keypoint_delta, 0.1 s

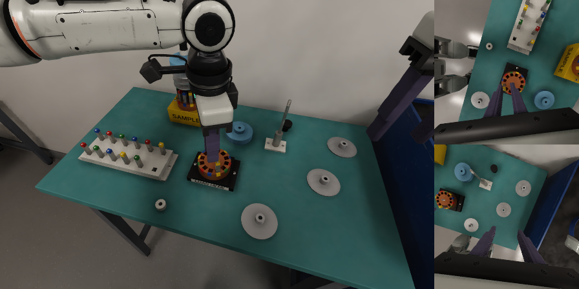R 295 235 233, 0 100 0, 100 0 -8, 60. L -13 345 283, 0 100 0, -21 0 98, 21. Base. Head 5 49. Camera 462, 0 75 66, 100 0 0

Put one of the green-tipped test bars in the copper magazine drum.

R499500500500500500500500500 L446491523504500501496500499 B500500500
